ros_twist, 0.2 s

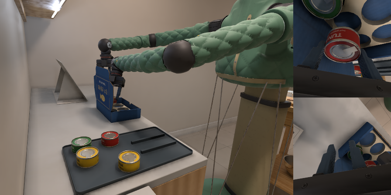R 803 -383 1022, -3 12 -99, -93 35 7, 28. L 797 -174 947, 26 44 -86, -86 51 0, 64. Base. Camera 904 800 1204, -30 -92 -25, -95 30 5

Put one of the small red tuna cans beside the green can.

right_twist: {linear: {x: 0.000, y: -0.002, z: -0.001}, angular: {x: 0.00, y: 0.00, z: 0.00}}
right_gripper: {position: 0.028}
left_twist: {linear: {x: -0.002, y: -0.001, z: -0.086}, angular: {x: 0.00, y: 0.00, z: 0.00}}
left_gripper: {position: 0.055}
cmd_vel: {linear: {x: 0.000, y: 0.000}, angular: {z: 0.00}}
